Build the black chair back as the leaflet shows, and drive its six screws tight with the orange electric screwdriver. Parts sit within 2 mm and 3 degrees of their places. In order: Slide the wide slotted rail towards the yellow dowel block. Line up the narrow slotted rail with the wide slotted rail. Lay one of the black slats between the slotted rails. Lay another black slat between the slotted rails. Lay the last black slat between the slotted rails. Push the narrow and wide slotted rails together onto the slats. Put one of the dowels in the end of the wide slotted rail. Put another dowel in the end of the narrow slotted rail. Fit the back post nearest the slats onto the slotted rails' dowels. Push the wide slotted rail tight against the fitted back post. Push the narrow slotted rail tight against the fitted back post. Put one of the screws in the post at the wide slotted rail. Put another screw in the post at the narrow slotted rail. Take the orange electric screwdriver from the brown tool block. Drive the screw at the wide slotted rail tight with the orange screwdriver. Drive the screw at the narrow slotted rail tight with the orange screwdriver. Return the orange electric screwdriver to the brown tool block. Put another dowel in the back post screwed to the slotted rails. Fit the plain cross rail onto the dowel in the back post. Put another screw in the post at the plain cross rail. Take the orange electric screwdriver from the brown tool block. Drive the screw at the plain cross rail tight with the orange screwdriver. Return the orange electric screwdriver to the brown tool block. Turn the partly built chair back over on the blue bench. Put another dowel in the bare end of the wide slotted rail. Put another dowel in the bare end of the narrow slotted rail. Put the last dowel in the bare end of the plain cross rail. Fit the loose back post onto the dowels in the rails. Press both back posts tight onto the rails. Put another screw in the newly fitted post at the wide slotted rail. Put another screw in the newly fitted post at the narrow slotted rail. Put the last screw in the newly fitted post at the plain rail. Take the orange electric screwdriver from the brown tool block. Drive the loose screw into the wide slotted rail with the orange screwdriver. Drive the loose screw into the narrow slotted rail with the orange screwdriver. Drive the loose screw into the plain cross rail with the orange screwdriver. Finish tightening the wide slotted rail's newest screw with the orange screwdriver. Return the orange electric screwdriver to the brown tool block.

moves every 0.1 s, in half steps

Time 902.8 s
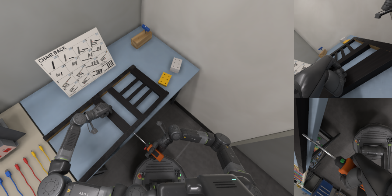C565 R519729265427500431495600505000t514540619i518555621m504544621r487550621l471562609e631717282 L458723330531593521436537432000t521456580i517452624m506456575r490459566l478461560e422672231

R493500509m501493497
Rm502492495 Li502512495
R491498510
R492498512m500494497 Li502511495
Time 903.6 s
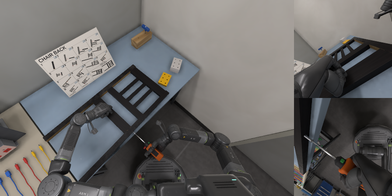C565 R518729265427501432496600506000t514540619i518555621m505545622r487550621l471562609e630717282 L458723330531593521436537432000t521456580i518453624m506456575r490459566l478461560e422672231

R490500513m500495498
hold
R490498513t503529485m501493496
Rm502491494
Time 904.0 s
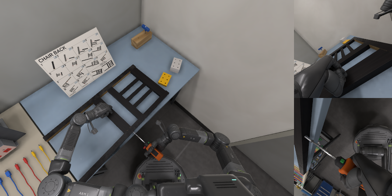C565 R517729266427501432496600506000t513540619i518555621m503545622r487550621l471562609e629717283 L458723330531593521436537432000t521456580i519453624m506456575r490459566l478461560e422672231

Rm501492495
R490498513m500495497
hold
hold
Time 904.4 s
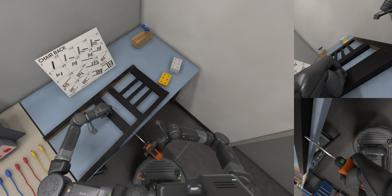C565 R517729266427501432496600506000t514540619i518555621m505545622r487550621l471562609e629717283 L458723330531593521436537432000t521456580i519453624m506456575r490459566l478461560e422672231

R492498512
hold
hold
Li500510496
